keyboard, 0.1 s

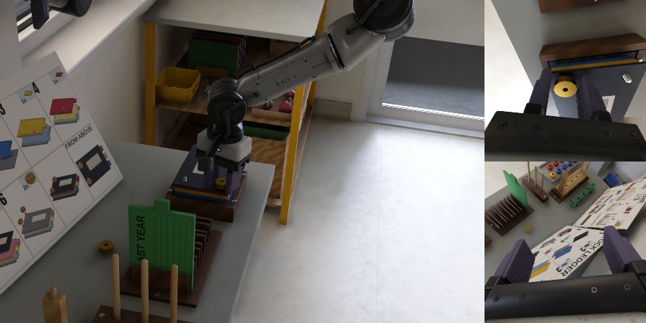R -354 377 1076, 28 57 -77, -73 -40 -55, 94. L 9 717 1123, 0 100 0, -87 0 49, 37. Base. Camera 794, 4 51 86, 100 -7 0

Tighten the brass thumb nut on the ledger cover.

L> q11
